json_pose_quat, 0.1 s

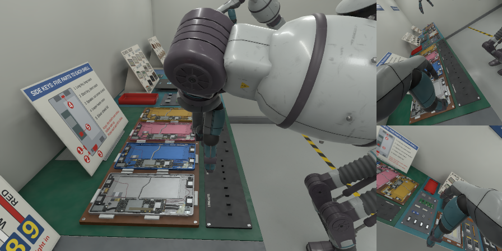R 648 -418 360, 0 0 -100, 100 0 0, 119, tips 21 -14 152, 30 130 154, 6 130 155. L 700 515 183, -3 -4 -100, -15 99 -4, 46, tips 21 -13 152, 21 -103 153, 9 -55 93. Base. Camera 693 969 444, 9 -91 -41, -100 -10 -1
{"right": {"position": [0.648, -0.418, 0.360], "rotation": [0.000, -0.707, -0.707, 0.000], "gripper": 0.119, "thumb": [0.021, -0.014, 0.152], "index": [0.030, 0.130, 0.154], "middle": [0.006, 0.130, 0.155]}, "left": {"position": [0.700, 0.515, 0.183], "rotation": [0.015, 0.076, -0.997, 0.019], "gripper": 0.046, "thumb": [0.021, -0.013, 0.152], "index": [0.021, -0.103, 0.153], "middle": [0.009, -0.055, 0.093]}, "base": [0.000, 0.000, 0.000]}

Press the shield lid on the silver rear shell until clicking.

{"left": {"position": [0.692, 0.518, 0.183], "rotation": [0.019, 0.076, -0.997, 0.013], "thumb": [0.021, -0.012, 0.152], "middle": [0.008, -0.054, 0.092]}}
